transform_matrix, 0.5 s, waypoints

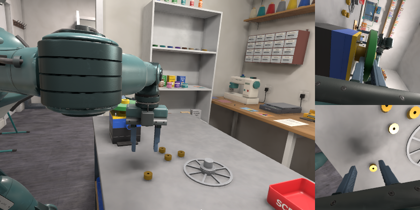R 431 -250 79, -1 0 -100, 93 -37 0, 52. L 470 60 141, -15 -99 1, 1 1 100, 16. Base. Camera 203 -714 323, 48 85 -22, 88 -48 6
right matrix: 0.368 0.930 -0.005 0.431 0.930 -0.368 -0.003 -0.250 -0.005 -0.004 -1.000 0.079; gripper: 0.052
left matrix: 0.989 0.013 -0.147 0.470 -0.147 0.006 -0.989 0.060 -0.012 1.000 0.008 0.141; gripper: 0.016
base: 0.000 0.000 0.000

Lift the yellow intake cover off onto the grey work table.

right matrix: 0.260 0.965 -0.006 0.444 0.965 -0.261 -0.006 -0.130 -0.008 -0.004 -1.000 0.156
left matrix: 0.989 0.015 -0.147 0.470 -0.147 0.007 -0.989 0.062 -0.014 1.000 0.009 0.141; gripper: 0.032
